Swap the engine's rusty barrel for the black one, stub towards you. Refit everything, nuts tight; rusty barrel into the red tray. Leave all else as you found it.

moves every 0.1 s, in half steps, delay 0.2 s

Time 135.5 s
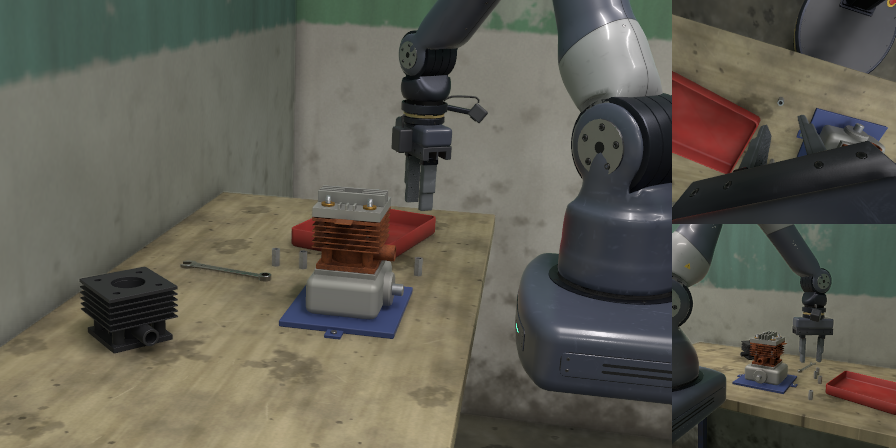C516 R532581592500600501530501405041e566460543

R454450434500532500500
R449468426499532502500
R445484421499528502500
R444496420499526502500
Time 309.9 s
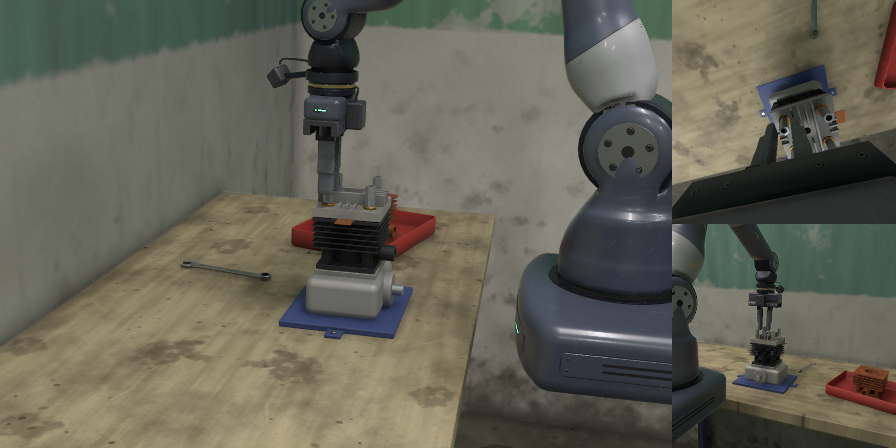C516 R499571551500600500518500598021e559458526

R502500501500394500500
R502500501500394500500
R500500500501394498500
R500500500503394499500
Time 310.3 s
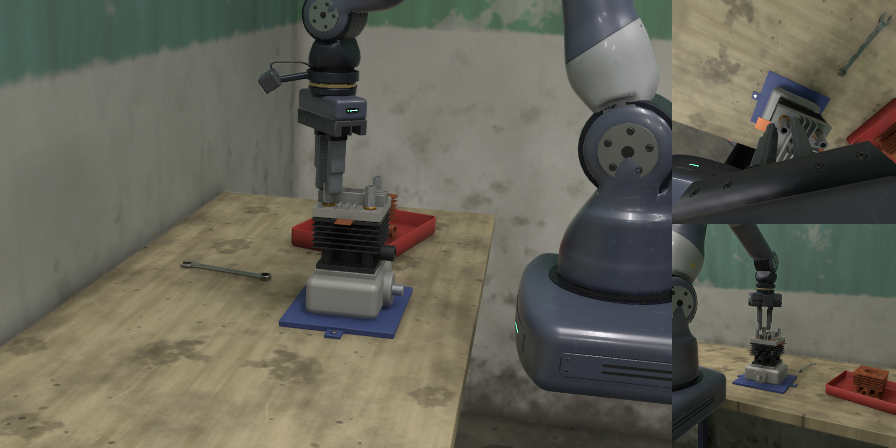C516 R499571551500600500443500582021e559458526

R500500500502394501500
R502498501500394500500
R502498501500394500500
R502500501500392500500
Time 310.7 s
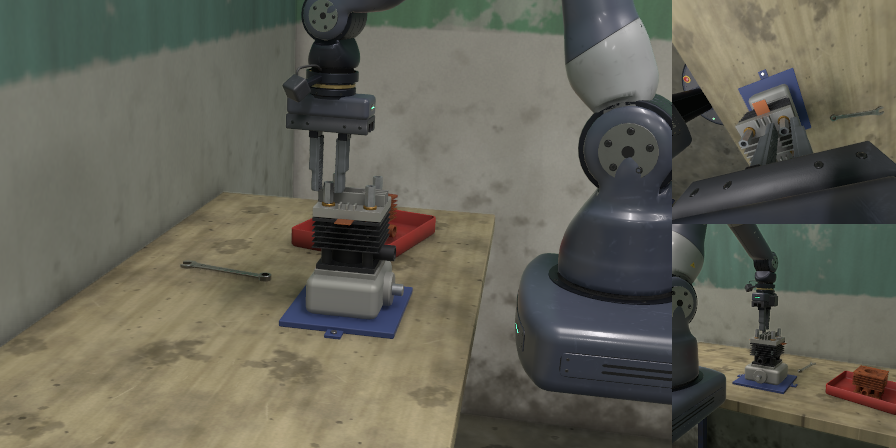C516 R499571551500600500401500516021e559458526

R503500499501394498500
R501500498501394498500
R500498500500392500500
R502498501500394500500
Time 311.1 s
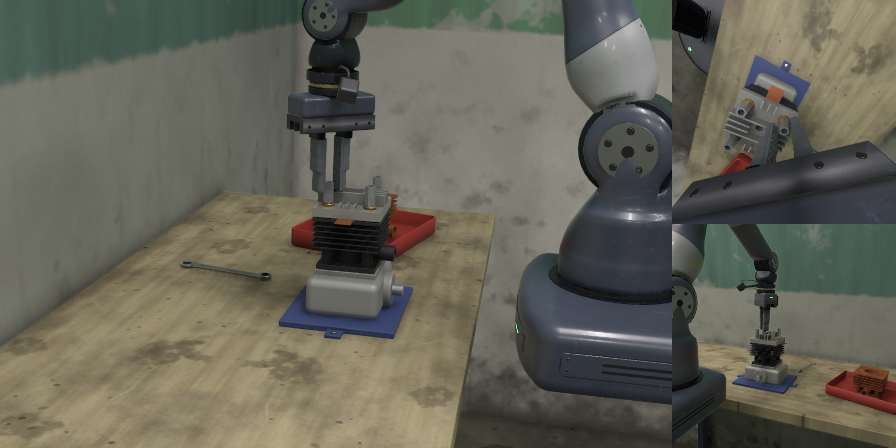C516 R499571551500600500420500440021e559458526

R502500501502396501500
R500500500502394501500
R500498500501392498500
R502498501501392498500
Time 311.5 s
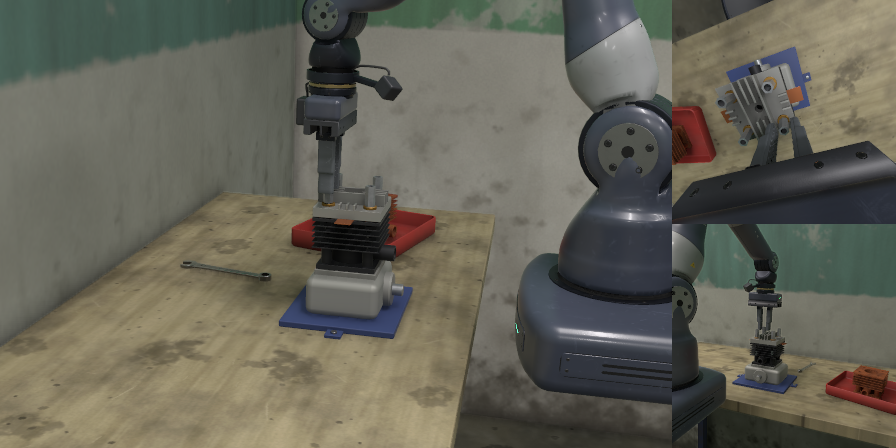C516 R499571551500600500488500401021e559458526

R503500499500394500500
R503500499500392500500
R500500500502394501500
R500500500502392501500
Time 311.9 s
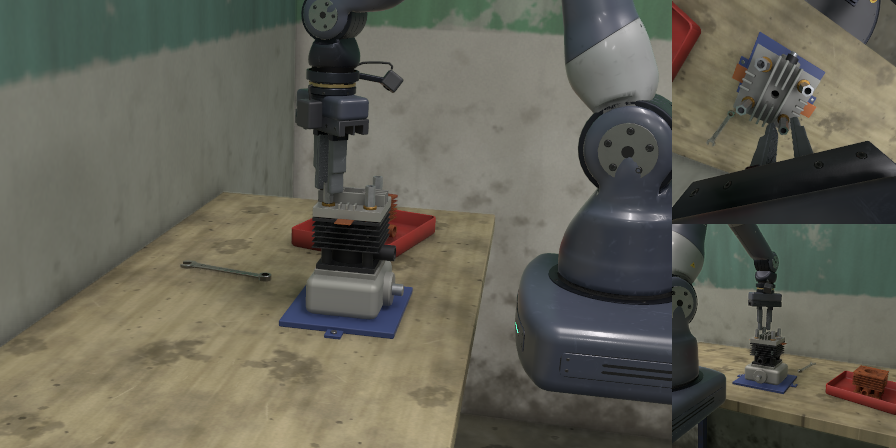C516 R499571551500600500563500423021e559458526

R502498501500394500500
R502498501501396498500
R502500501503402499500
R500500500500436500500
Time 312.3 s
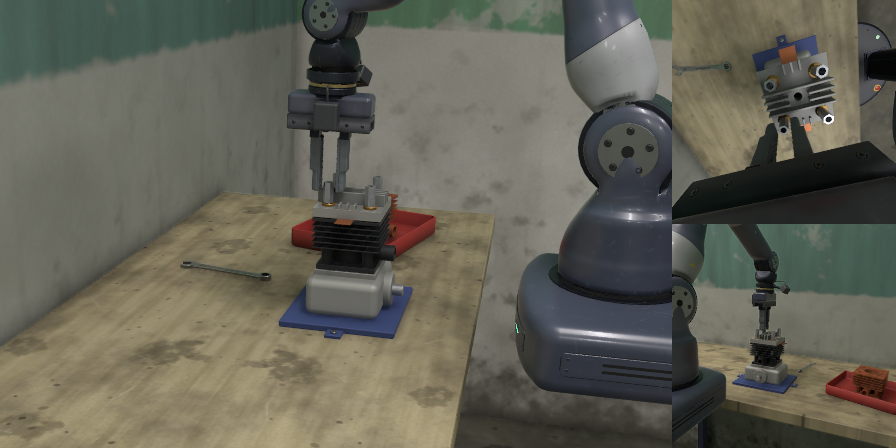C516 R499571551500600500600500492021e559458526

hold
hold
R503500499502500501479
hold
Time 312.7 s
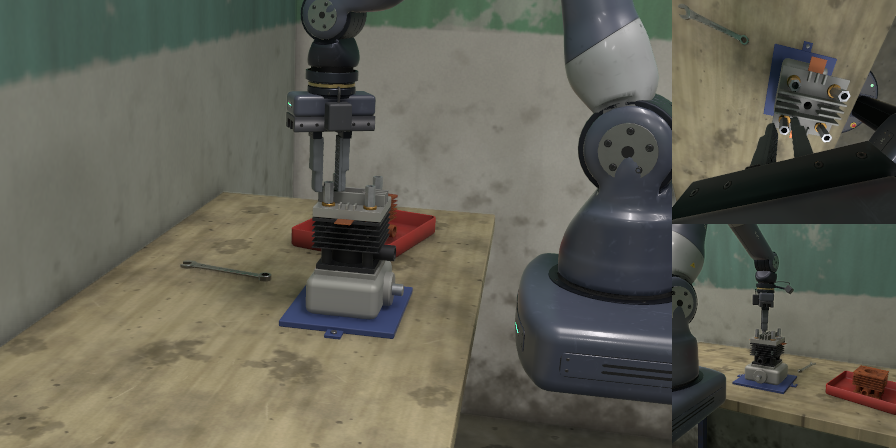C516 R499571551500600500595500530021e559458526

hold
hold
R502498501498508499500
R502498501498546499500
